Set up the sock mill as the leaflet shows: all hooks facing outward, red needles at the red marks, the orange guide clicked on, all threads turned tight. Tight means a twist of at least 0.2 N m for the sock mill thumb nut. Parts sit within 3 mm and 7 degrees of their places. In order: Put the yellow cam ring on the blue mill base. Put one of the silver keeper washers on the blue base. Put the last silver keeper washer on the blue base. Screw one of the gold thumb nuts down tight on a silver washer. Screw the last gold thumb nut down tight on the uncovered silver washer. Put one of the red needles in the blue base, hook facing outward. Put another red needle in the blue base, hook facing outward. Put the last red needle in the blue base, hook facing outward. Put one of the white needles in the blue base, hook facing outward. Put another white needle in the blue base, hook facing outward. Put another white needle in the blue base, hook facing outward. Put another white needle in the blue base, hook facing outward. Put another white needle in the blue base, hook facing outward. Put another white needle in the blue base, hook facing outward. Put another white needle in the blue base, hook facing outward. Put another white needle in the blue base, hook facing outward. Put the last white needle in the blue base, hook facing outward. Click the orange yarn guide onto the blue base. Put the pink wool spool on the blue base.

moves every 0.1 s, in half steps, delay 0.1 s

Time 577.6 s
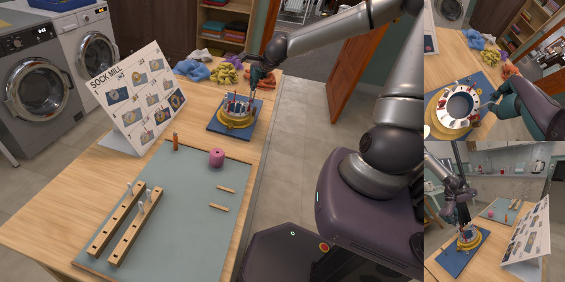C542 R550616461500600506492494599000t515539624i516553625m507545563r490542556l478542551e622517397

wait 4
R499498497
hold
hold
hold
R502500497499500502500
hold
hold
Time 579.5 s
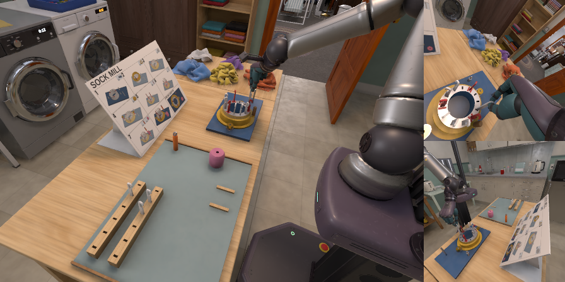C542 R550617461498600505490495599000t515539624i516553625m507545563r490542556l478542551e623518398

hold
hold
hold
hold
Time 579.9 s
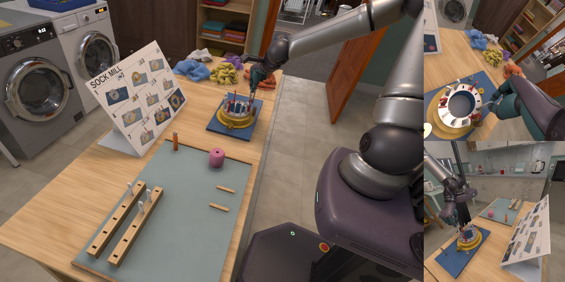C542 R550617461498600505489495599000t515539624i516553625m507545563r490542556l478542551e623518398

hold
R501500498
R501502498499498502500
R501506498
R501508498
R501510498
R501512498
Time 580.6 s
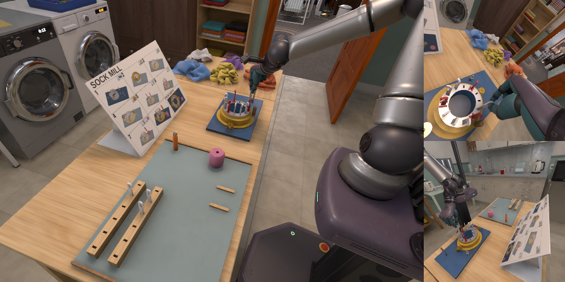C542 R550619461497600504488496599000t515539624i516553625m507545563r490542556l478542551e623519399

R501512498
R501512498e500510510
R501512498e502510511
R501512498
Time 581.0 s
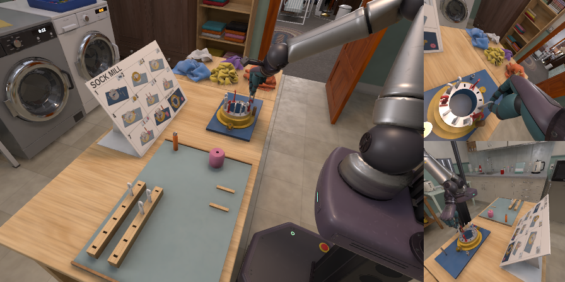C542 R550621461497600504488496599000t515539624i516553625m507545563r490542556l478542551e623520400

R501514498
R501514498
R501514498
R501512498
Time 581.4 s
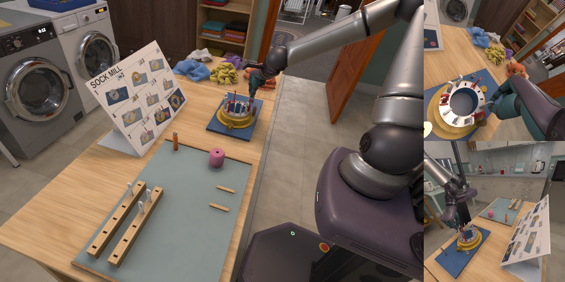C542 R550624461497600504488496599000t515539624i516553625m507545563r490542556l478542551e623522402

R501512498
R501508498
hold
R499500497
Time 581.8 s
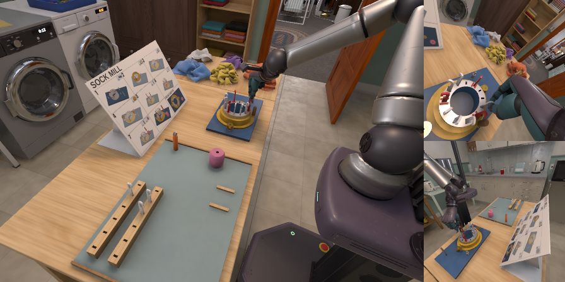C542 R550626461497600504488496599000t515539624i516553625m507545563r490542556l478542551e623523403

Rt502509497r500501500
hold
hold
Rt501505499i501495499
R501496498t500501500i500499500
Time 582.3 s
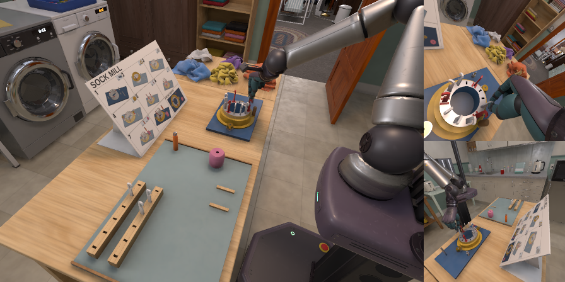C542 R550626461497600504488496599000t515539624i516553625m507545563r490543556l478542551e622523403

Rt500498500i500501500
R501490498t500496500i500503500r500499500
R501474498t500496499i499504499
R499452497t500497500
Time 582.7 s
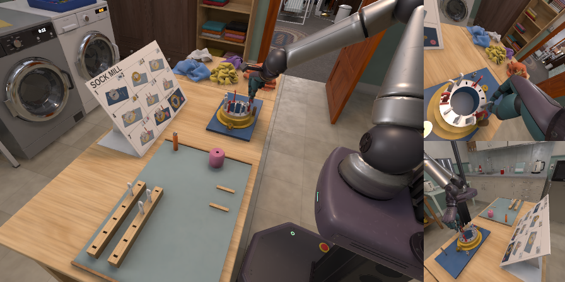C542 R550625461497600504488496599000t515536624i516555626m507545563r490543556l478542551e623522402

R493436485i499504500m500499504r500500503l501498502e505470465
R481432468500502500500r500499504l501498505e498466460
R457438435500504500500i500503500m500499508r500498508l500499504e479464459
R433450403500506500500t500499500l500499503e457464463
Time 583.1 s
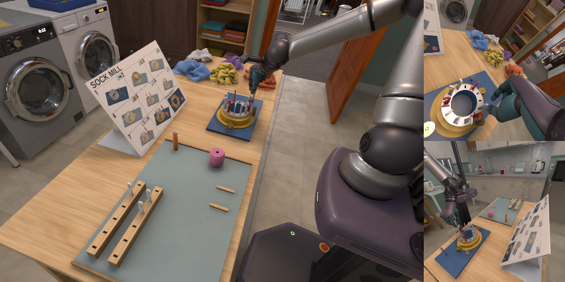C542 R548615458497600504489496599003t515534624i516560625m507544566r490542559l479540554e622516395

R415464376498508499500i500501500l500500503e440470471
R409476367498512499500m499500502r500500502l500500503e426478481
R407486364498516499500m499500502r500500502l500500503e416488491
R407492364498518499500e406498499
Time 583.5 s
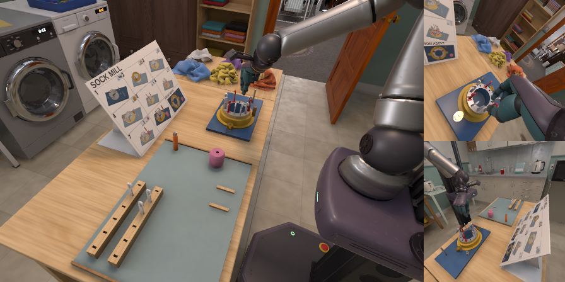C542 R533609438497600504495496600005t515533624i516561625m506543572r490540565l478540557e610511391

R408496362498518499500m500500502e398506503
R408498362497516498500l501500501e390516505
R405502362497516498500e383524505
R407506364497518498500e375532499
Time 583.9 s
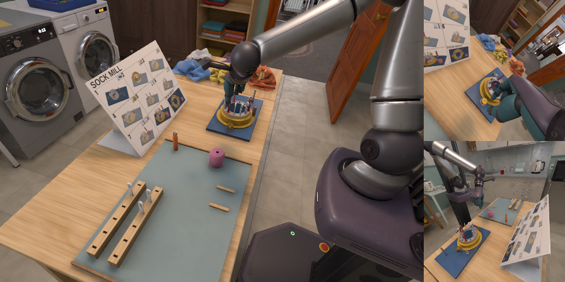C542 R516608415498600503505497600005t515533624i516561625m506543574r490540566l479539559e592513392

R408508362498518499500e368538492
R408512362498518499500e365544481
R408514362497516501500e365552471
R407518364497516501500e366558459
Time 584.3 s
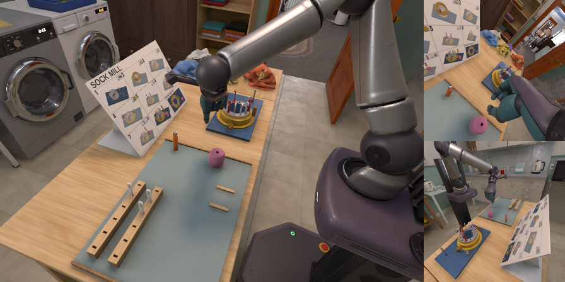C542 R499610391499600502516498599005t515533624i516561625m506543574r490540566l479539559e569520390

R408520365497518501500e367562446
R408524365498518499500e371568434
R408530365498516499500e379568415
R412536367498514499500e390566396
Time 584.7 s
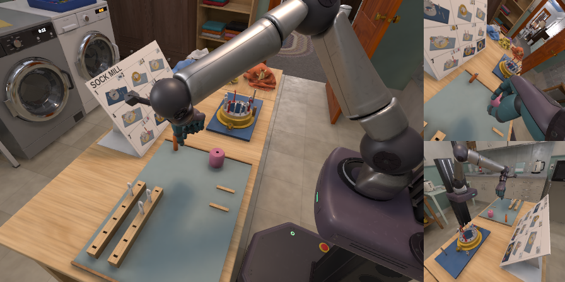C542 R483613368500600501526499596005t515533624i516561625m506543574r490540566l479539559e546532379

R418546376499510502500
R427554390499508502500
R449560422e445552417
R472562456
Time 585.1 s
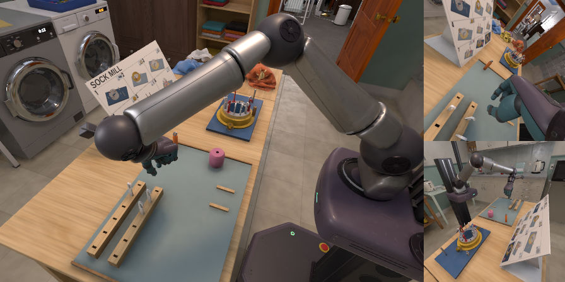C542 R468622347501600501533499594005t515533624i516561625m506543574r490540566l479539559e531543362

R490556483
R498546496
R501530498
R503514499
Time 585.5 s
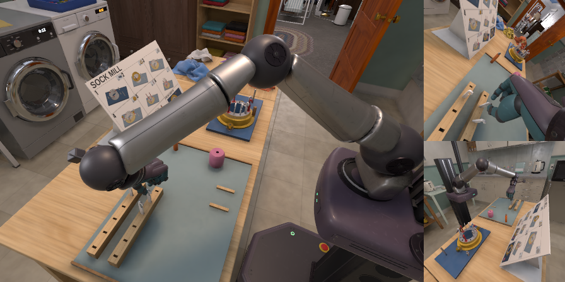C542 R465632343500600500533499594005t515533624i516561625m506543574r490540566l479539559e528547358

hold
hold
hold
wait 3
R503498502
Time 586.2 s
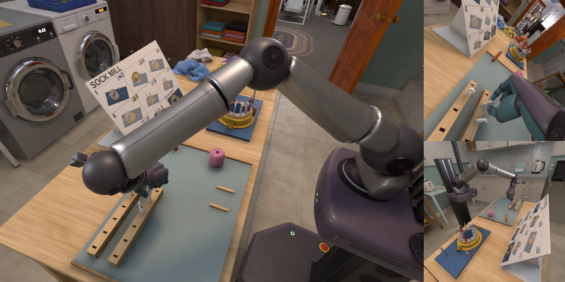C542 R465633343500600500533500594005t515533624i516561625m506543574r490540566l479539559e528547358

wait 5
Rt500504500i500496500
R503496502
Ri500495500
Rt500504500i501495500
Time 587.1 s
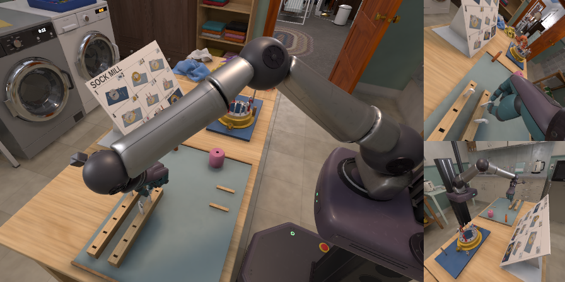C542 R465633343500600500533500594000t515536624i516557625m506543574r490540566l479539559e528547358

R502498501i501495500
Rt500503500i501495500
Rt500500499i500498499
Rt501505498i501494497m500500499r500500499l500500499
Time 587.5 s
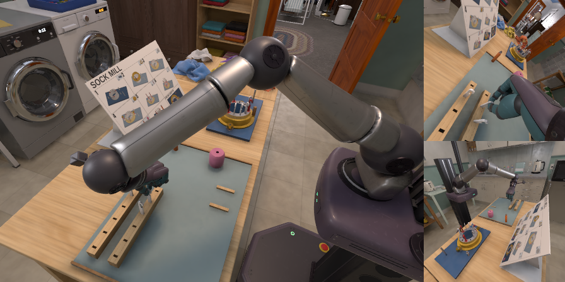C542 R465632343500600500533500594000t515537624i517554626m506543574r490540566l479539559e528547358

Rt501509497i501491496m500500497r500500497l500500497
Ri501492497
Rm500500497r500500497
Rm500500497r500500497l501500498
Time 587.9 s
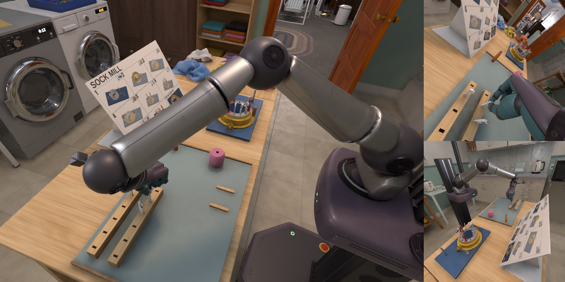C542 R465633343500600500533500594000t515539624i516553625m506543571r491540563l479539556e528547358

R503486499m500500497l501501498
R503466499m500500497r499500497l500501498
R507442507m500500497r499500497l500500498
R514422519e526458515
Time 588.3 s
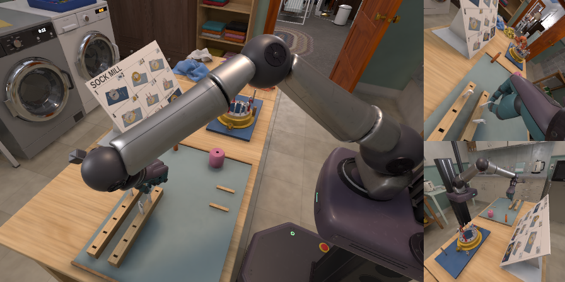C542 R465628343500600500533500594000t515539624i516553625m506544567r490540560l479540554e530544358

R530412545500496500500m500500497r500501497l500501498e543442537
R550408575500492500500e566424560
R567412601500486500500e590412571
R579416619500480500500m500501498r500501499l500501499e607406573
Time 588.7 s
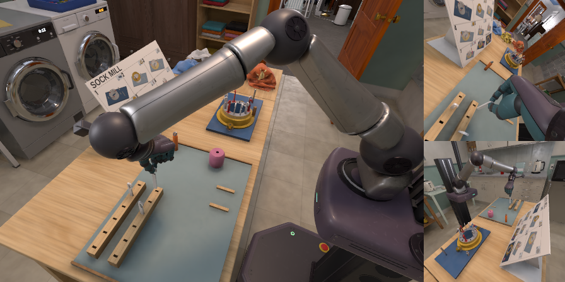C542 R472613354500600500529500596000t515539624i516553625m506544565r490541557l478541552e540532367

R583424627501474498500e622410566
R586430629503470499500e631414556
R588438630503468499500r500501499e639422542
R587442632503468499500e644428526
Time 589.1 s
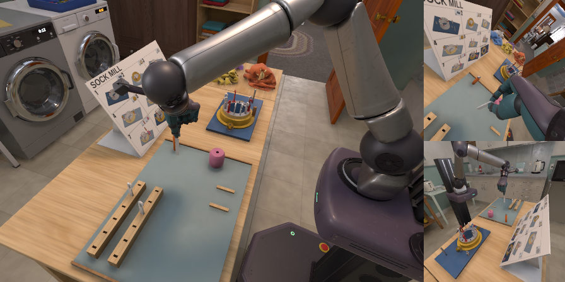C542 R487601376500600501512499599000t515539624i516553625m506545563r490542557l478542551e563516377

R588446633503468499500e646434510
R590450634503468499500e643442493
R590454634503468499500e637450477
R591458637503468499500e627458463
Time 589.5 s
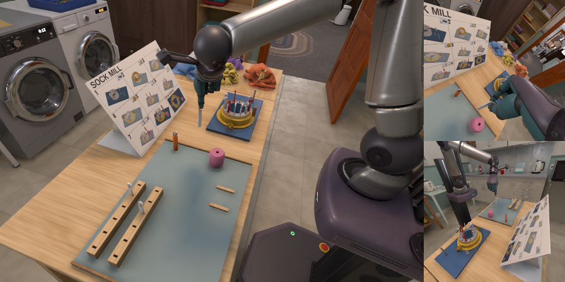C542 R502592399500600502493498600000t515539624i516553625m506545563r490542556l478542551e588505377

R591464637503466499500e611468457
R592468638504466501500e598476460
R592476638504466501500e584486470
R594482639503468502500e576498491
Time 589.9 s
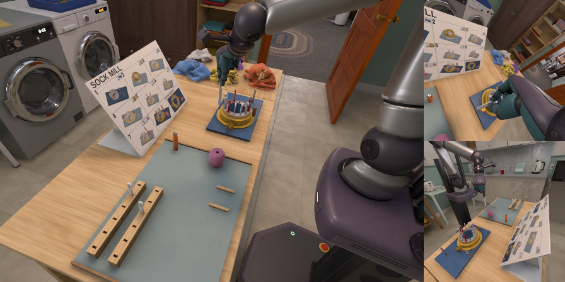C542 R518586423499600503473496596000t515539624i516553625m506545563r490542556l478542551e606501370

R593492641502468501500e574512519
R593500641503468502500e581526548
R591516640503468502500
R592536635503470502500
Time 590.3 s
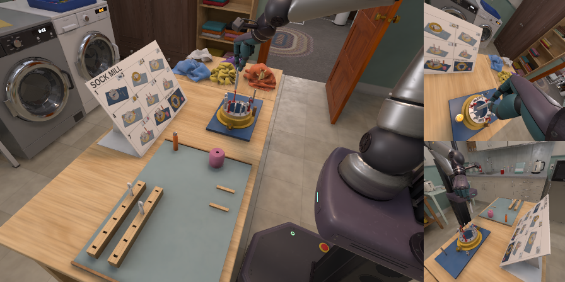C542 R533586447498600504455495589000t515539624i516553625m506545563r490542556l478542551e620505377

R582562621502476501500
R566588598503482499500e555568586
R546602568503488499500
R526606537
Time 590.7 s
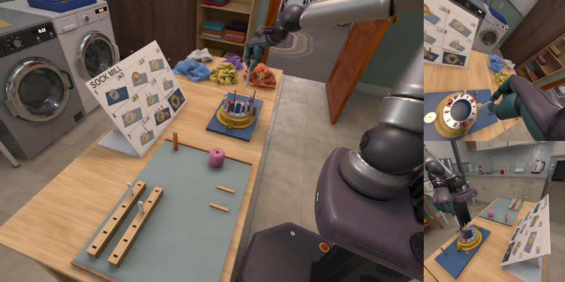C542 R546600465497600504444495583000t515539624i516553625m506545563r490542556l478542551e630516392

R511594515
R503576502
R501552498
R501528496e493506510
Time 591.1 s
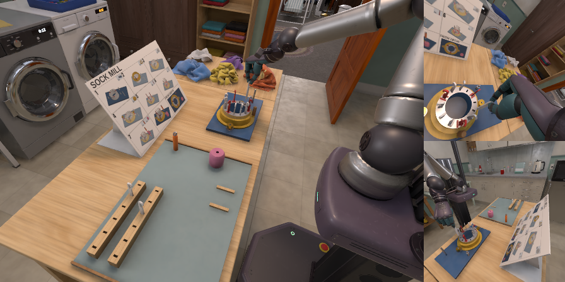C542 R547614468497600505443494582000t515539624i516553625m506545563r490542556l478542551e627519397

Re501506506
hold
hold
hold
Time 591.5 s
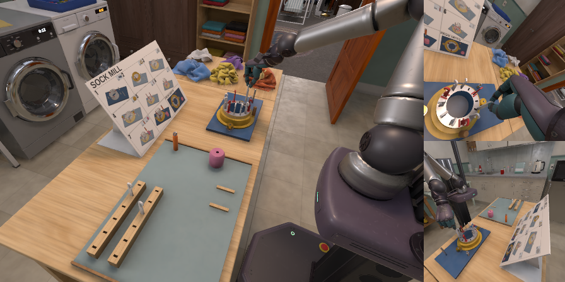C542 R547616467497600505443494582000t515539624i516553625m506545563r490542556l478542551e627520398

hold
hold
R499498497
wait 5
R498504499497496501500
R498508499494494501500
R500510500
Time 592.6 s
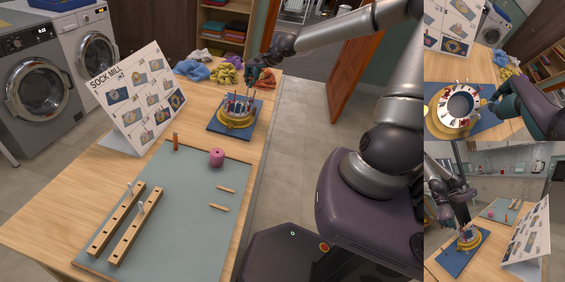C542 R547616467497600504442495581000t515539624i516553625m506545563r490542556l478542551e628521399

hold
R501502498
hold
hold
hold
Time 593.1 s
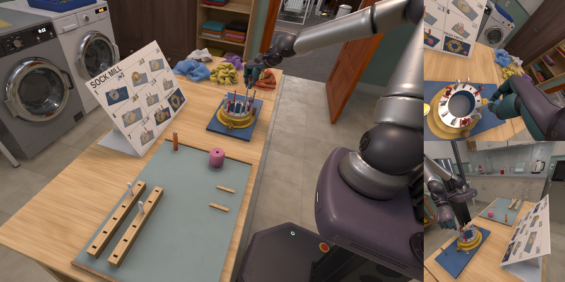C542 R547617467496600502441496581000t515539624i516553625m506545563r490542556l478542551e629522400

hold
R501500498
R501502498
R501504498
R499506497
R499508497
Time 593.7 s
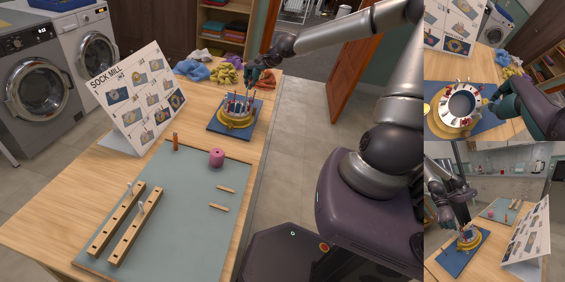C542 R547618467496600502441496581000t515539624i516553625m506545563r490542556l478542551e629523400

R501510498
R501512498
R499514497
R499514497
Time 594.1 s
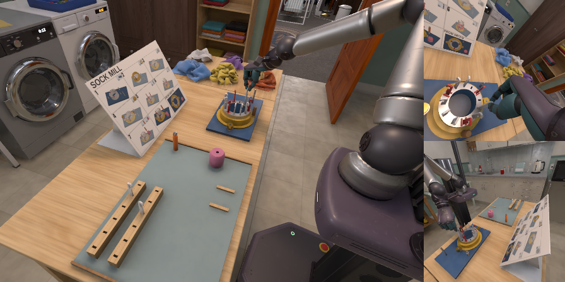C542 R547620467496600502441496581000t515539624i516553625m506545563r490542556l478542551e628523401

R501514498
R501512498
R501512498
R501512498t502508497i501493497r499501500
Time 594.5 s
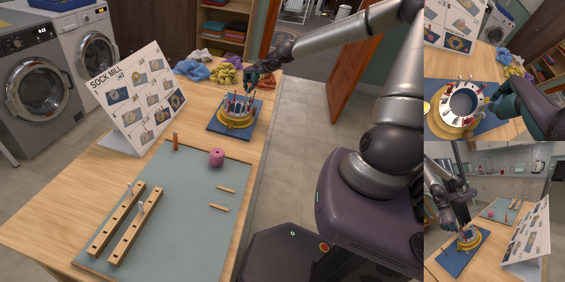C542 R547623467496600502441496581000t515539624i516553625m506545563r490542556l478542551e627523402

R501512498
R499512497
R501510498
R501506498
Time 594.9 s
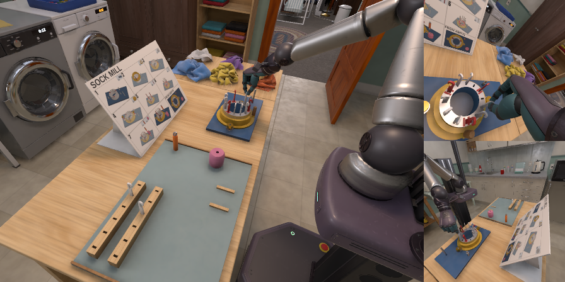C542 R547625467496600502441496581000t516539623i516554625m506545563r489543556l478542551e625523402

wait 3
Rt501504499i501495499
R501496498t500501500i500499500
Rt500498500i500502500
R501492498t500496500i499504500
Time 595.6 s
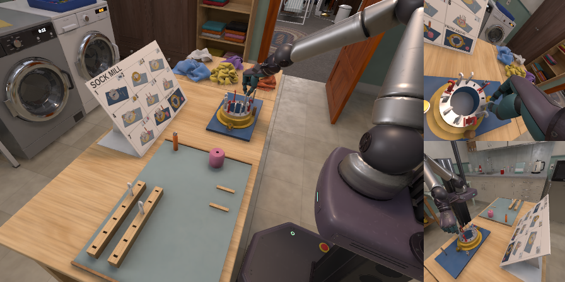C542 R547626467496600502441496581000t515538624i516554626m506545563r489543556l478542551e625523402

R501474498
R499454497
R492438487i500503500m500501503r500499502l501498502
R480432472t500499501m500499504r500498506l500499502
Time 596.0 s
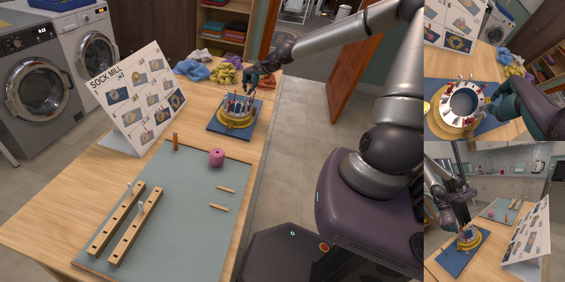C542 R547621467496600503441496581002t515535624i516558626m506545563r489543556l478542551e627522400

R456438441500504500500t500498501i500503500m500499508r500499504l501498505e476456457
R433450410500510500500r500499503l500499503e442442443
R414466385498516499500t500499500m500501504r500500502e411434432
R406476375498524499500m500500502l500500502e399440431
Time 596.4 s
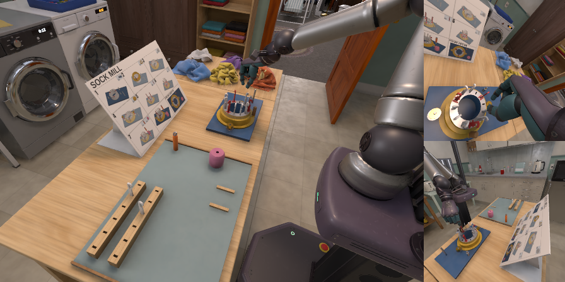C542 R538611457496600503444496583004t515533625i516561625m506544571r490541561l478540556e619513391

R403484373498530499500m500500502r500500502e400454441
R403488373500532500500m500499503r500500502e407472456
R403492373500534500500r500500502l501500502e412488473
R403496373498534499500r500500502e411502488
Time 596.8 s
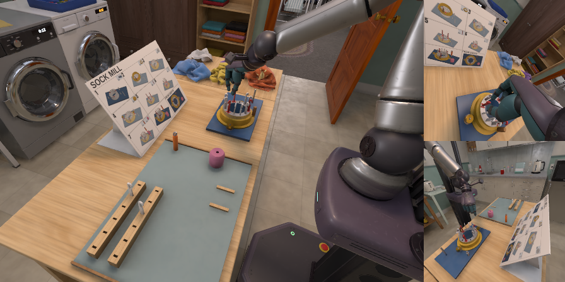C542 R523608438497600502457497590005t515533624i516561625m506544573r490541563l478540557e606507384

R403498373498536499500e405514501
R403502373498536499500l500500501e397524505
R403504373498536499500r500499501e387532505
R404508371498534499500e379540500
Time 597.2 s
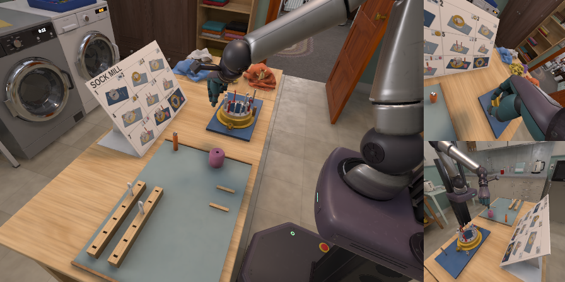C542 R503608414498600502479497598004t515533624i516561625m506543574r490541565l479539559e585510383

R405510372498534499500e373548491
R405512372498534499500e370556481
R404516374498534499500e368564470
R404518374498534499500e368572456
